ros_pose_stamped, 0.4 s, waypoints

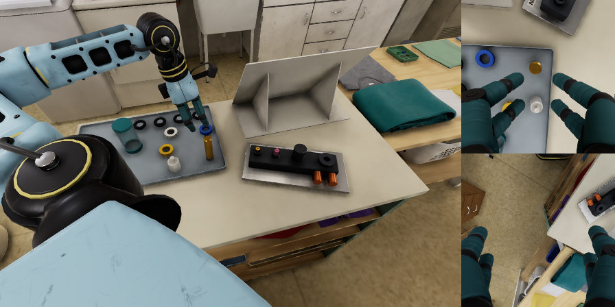R 541 -178 488, 0 0 -100, 0 100 0, 112, tips 19 -66 131, 19 66 131, -19 66 131, -19 -66 131. L 342 433 186, 15 -17 -97, -47 -88 8, 32, tips 18 24 131, 19 -24 131, -19 -24 131, -19 24 131. Base. Head 46 52. Camera 105 56 597, 42 44 -79, 72 -69 0
right_pose: {position: {x: 0.5406, y: -0.1782, z: 0.4882}, orientation: {x: 0.000, y: -1.000, z: 0.000, w: 0.001}}
right_gripper: {position: 0.1117}
right_thumb: {thumb_x: 0.0186, thumb_y: -0.0658, thumb_z: 0.1312}
right_index: {index_x: 0.0186, index_y: 0.0657, index_z: 0.1312}
right_middle: {middle_x: -0.0186, middle_y: 0.0657, middle_z: 0.1312}
right_ring: {ring_x: -0.0186, ring_y: -0.0657, ring_z: 0.1312}
left_pose: {position: {x: 0.3422, y: 0.4332, z: 0.1861}, orientation: {x: 0.965, y: -0.235, z: 0.092, w: 0.065}}
left_gripper: {position: 0.0319}
left_thumb: {thumb_x: 0.0184, thumb_y: 0.0240, thumb_z: 0.1314}
left_index: {index_x: 0.0186, index_y: -0.0241, index_z: 0.1312}
left_middle: {middle_x: -0.0186, middle_y: -0.0243, middle_z: 0.1311}
left_ring: {ring_x: -0.0186, ring_y: 0.0243, ring_z: 0.1312}
base: {forward: 0.0000, left: 0.0000, turn_left: 0.000}
head: {pan: 0.806, tilt: 0.907}

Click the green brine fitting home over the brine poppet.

left_pose: {position: {x: 0.2692, y: 0.5636, z: 0.2157}, orientation: {x: 0.999, y: 0.030, z: 0.006, w: -0.008}}
left_thumb: {thumb_x: 0.0184, thumb_y: 0.0231, thumb_z: 0.1309}
left_index: {index_x: 0.0186, index_y: -0.0240, index_z: 0.1313}
left_middle: {middle_x: -0.0186, middle_y: -0.0244, middle_z: 0.1312}
left_ring: {ring_x: -0.0186, ring_y: 0.0247, ring_z: 0.1313}
base: {forward: 0.0001, left: -0.0001, turn_left: 0.000}
head: {pan: 0.804, tilt: 0.907}
